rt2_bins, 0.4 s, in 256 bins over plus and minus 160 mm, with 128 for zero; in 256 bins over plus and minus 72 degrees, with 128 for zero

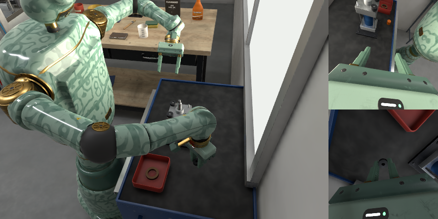R 548 -165 66, 0 0 -100, -76 65 0, 24. L 363 225 152, -1 -77 -64, -100 0 1, 70. Base. Camera 575 -636 795, -19 68 -71, 97 22 -5

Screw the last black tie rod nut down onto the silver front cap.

0 113 177 182 128 127 215 222 128 128 128 128 128 128 93 128 128 128
